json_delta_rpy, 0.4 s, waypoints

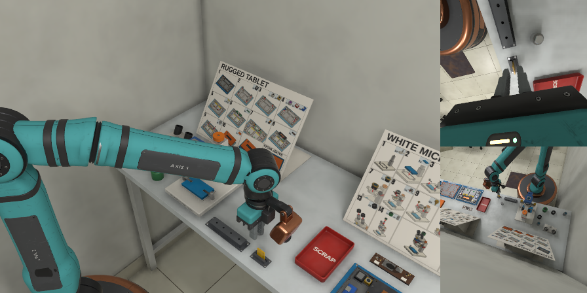R 520 -267 97, 0 1 -100, 99 10 0, 16. Base. Camera 28 -745 934, 49 61 -62, 77 -64 -3

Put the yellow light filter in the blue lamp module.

{"arm": {"position": {"x": -1.6, "y": -21.7, "z": -39.4}, "rotation": {"roll": -0.4, "pitch": 0.0, "yaw": 0.0}}, "base": {"forward": 0.0, "left": 0.1, "turn_left": 0.0}}
